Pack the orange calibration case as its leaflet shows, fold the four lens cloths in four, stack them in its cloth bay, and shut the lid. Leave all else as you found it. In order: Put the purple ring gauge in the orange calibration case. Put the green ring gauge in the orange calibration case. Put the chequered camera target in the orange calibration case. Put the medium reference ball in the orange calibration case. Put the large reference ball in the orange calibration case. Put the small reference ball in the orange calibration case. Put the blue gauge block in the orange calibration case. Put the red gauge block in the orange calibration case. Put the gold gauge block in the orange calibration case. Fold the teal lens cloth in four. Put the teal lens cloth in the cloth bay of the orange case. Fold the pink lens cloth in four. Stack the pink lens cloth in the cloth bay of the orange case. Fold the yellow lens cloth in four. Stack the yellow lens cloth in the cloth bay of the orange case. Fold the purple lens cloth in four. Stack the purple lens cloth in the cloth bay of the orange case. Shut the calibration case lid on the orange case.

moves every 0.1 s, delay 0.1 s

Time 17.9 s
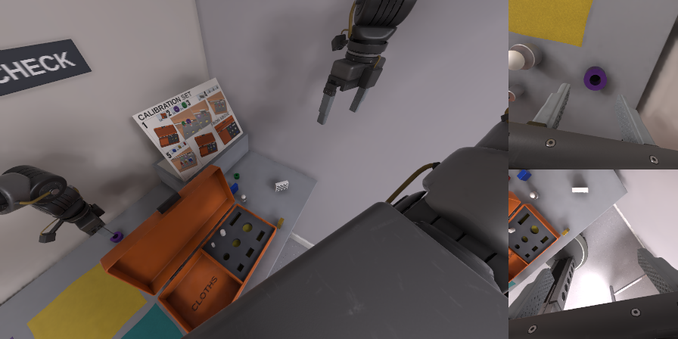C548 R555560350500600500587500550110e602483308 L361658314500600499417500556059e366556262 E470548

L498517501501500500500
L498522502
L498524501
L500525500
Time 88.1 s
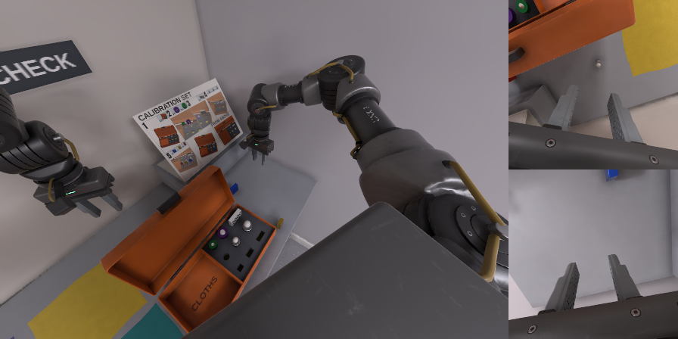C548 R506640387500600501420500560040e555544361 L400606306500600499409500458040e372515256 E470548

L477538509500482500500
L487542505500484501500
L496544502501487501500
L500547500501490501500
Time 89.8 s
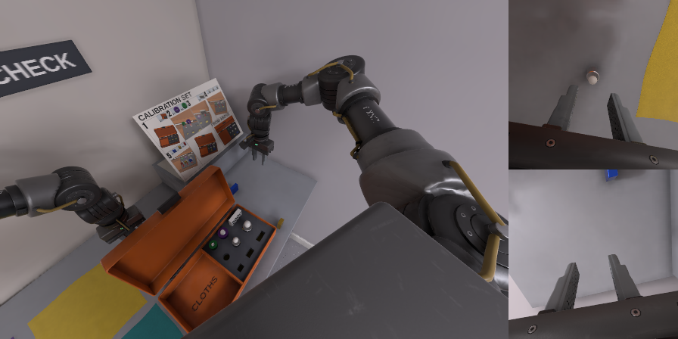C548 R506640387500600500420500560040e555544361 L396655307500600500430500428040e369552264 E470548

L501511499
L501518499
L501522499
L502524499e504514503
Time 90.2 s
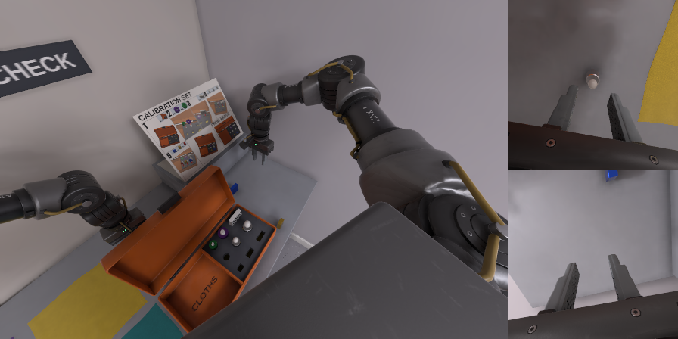C548 R506640387500600500420500560040e555544361 L396660307500600499430500428040e369554265 E470548

L502522499501500501500
L501517499
L501512499
L500506500
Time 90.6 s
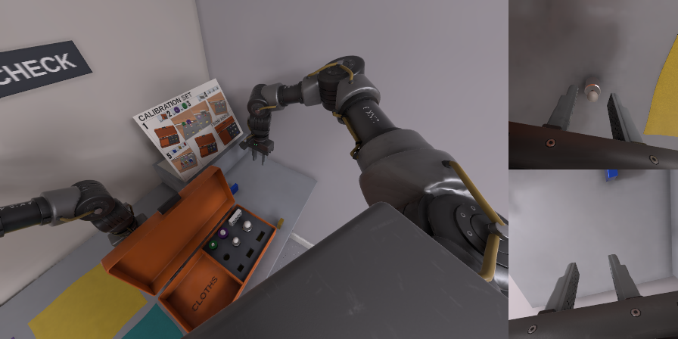C548 R506640387500600500420500560040e555545361 L397668307499600500430500428040e371560266 E470548

L500502500
hold
hold
L500500500500500500460
hold
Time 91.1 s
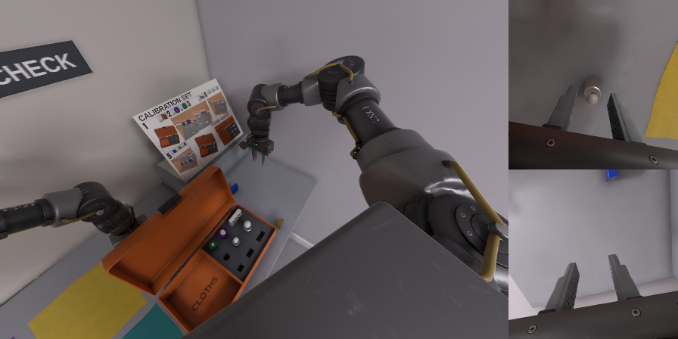C548 R506640387500600500420500560040e555545361 L397669307499600500430500428040e371561266 E470548

hold
hold
hold
hold
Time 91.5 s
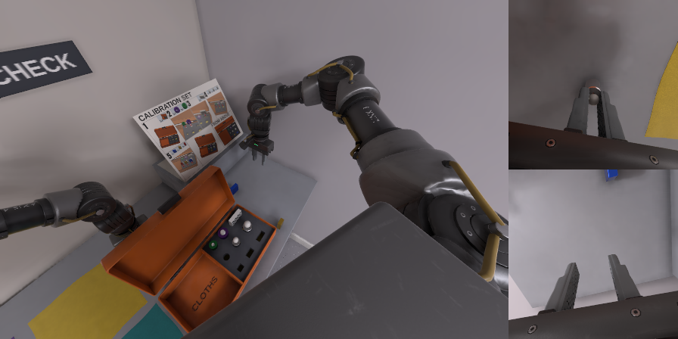C548 R506640387500600500420500560040e555545361 L397669307499600500430500428012e371561266 E470548

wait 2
R495500497499500501500 L499492501
R488500494498500501500 L498482502
R480501491497500502500 L496470503
R475502488496500503500 L495463502
R472504487495500504500 L495458502
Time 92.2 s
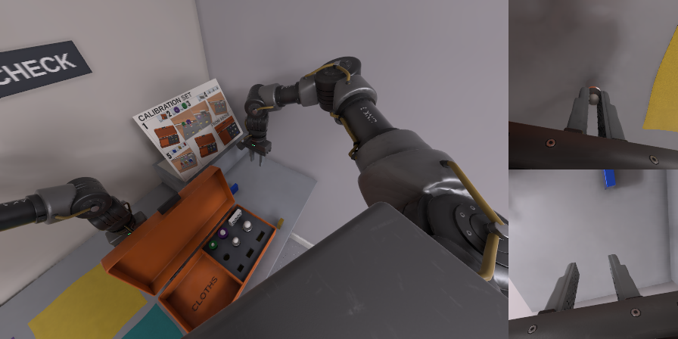C548 R501640385499600498420500560040e552545361 L396663308499600500430500428012e370557266 E470548

R471505486495500504500 L496457502
R472507487495500504500 L498457501e497469494
R473509487494500504500 L499457501e499467494
R475512487493500505500 L500457501
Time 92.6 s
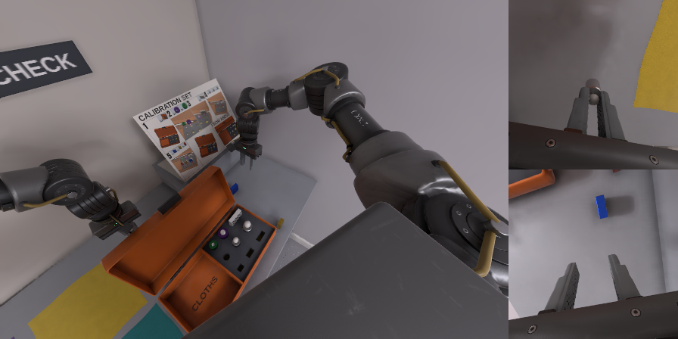C548 R491642380493599492420500560040e546548361 L395647308499600500430500428012e368546263 E470548

R475513487494500505500 L501457500
R479517489496500503500 L503457499
R482521490 L504457498
R487523493 L505458498
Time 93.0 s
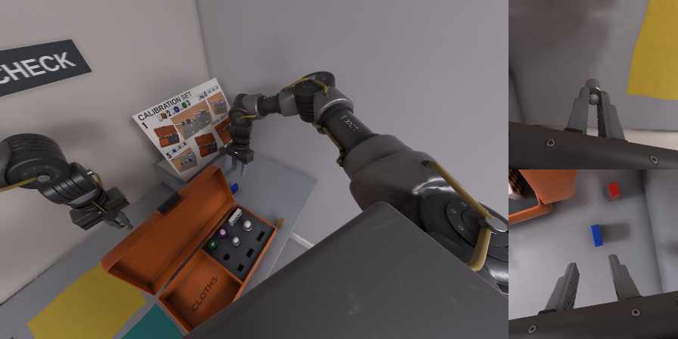C548 R481647375488598484420500560040e539553360 L395629308499600500430500428012e368534260 E470548

R490522495500500501500 L506458498
R495518497 L509457499e506470494
R497513498 L512458498e510465494
R499506499 L516460497e514461494
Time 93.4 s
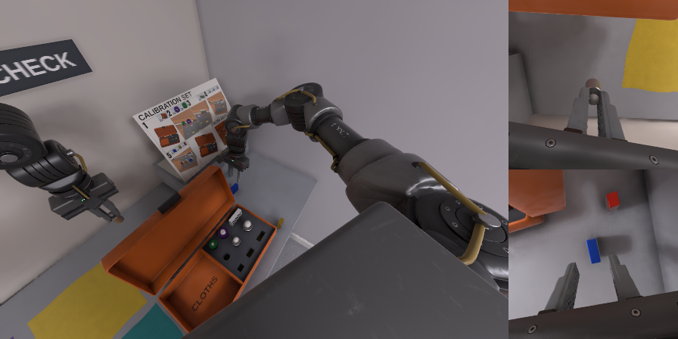C548 R477655373488598483420500560040e535560359 L397613308499600501430500428012e369523257 E470548

L520464494e514467495
L526470492e512476497
L533476491e512483501
L537482490e513486504
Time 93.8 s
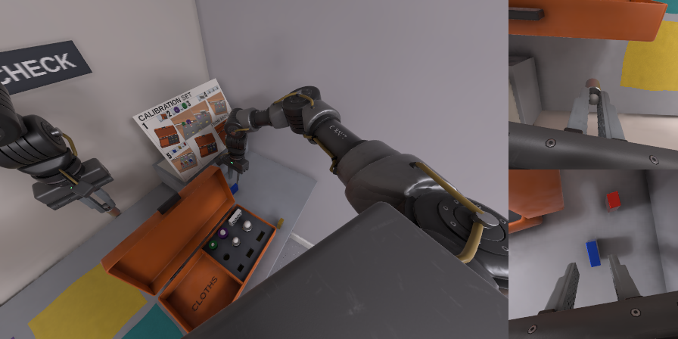C548 R476657373487598483420500560040e534561359 L404599306499600501430500428012e374511256 E470548

L539485490e514487506
L540488489e515488508
L541490488e517489509
L541494488
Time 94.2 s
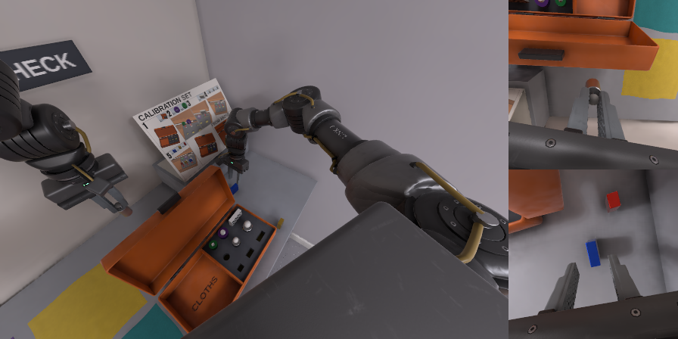C548 R477657373487598483420500560040e534561359 L419593302499600500430500428012e380505258 E470548

L541497488
L541501489
L541505489
L540509488
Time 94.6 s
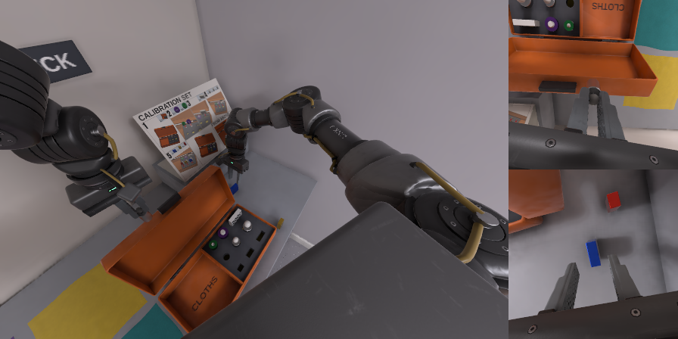C548 R477657373487598483420500560040e534561359 L435591297499600500430500428012e388503263 E470548

L540512488
R500500500 L539515488
L538517488
L536519490e529508522
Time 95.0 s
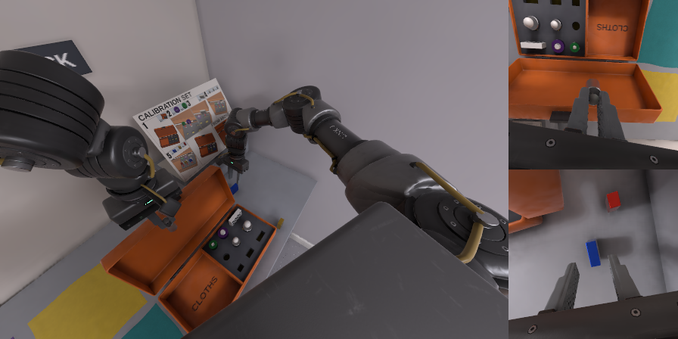C548 R476657373487598483420500560040e534561359 L451596293499600500430499428012e397504271 E470548

L535522492e531512523
L532526495e531516523
L529530499e528522523
L523535503e525526522
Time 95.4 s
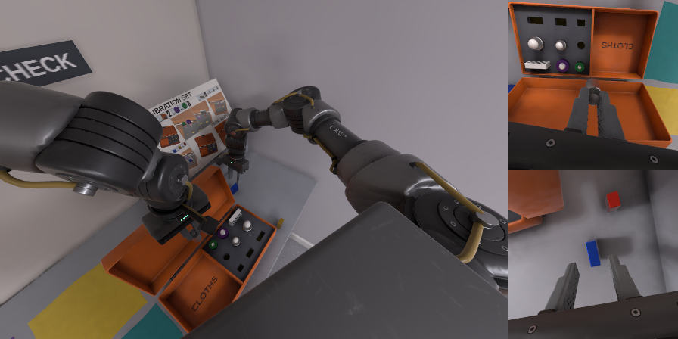C548 R476657373487598483420500560040e534561359 L465606290499600500430499428012e412511282 E470548

L519538505e519534522
L515539506e515538520
L513540506e515537517
L509540505
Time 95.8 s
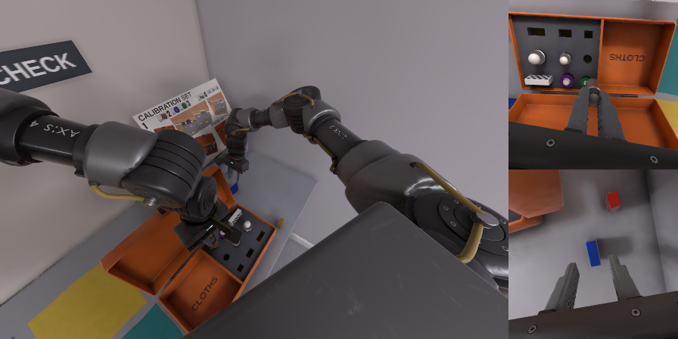C548 R476657373487598483420500560040e534561359 L472619291499600500430499428012e418522289 E470548

L508541504
L505541502
L502541501
L499539501
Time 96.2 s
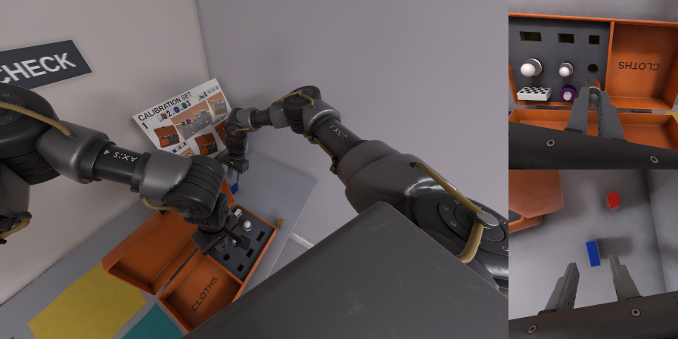C548 R476657373487598483420500560040e534561359 L475635293499600500430499428012e423535294 E470548

L498535501
L498527500
L499518500
L500509500
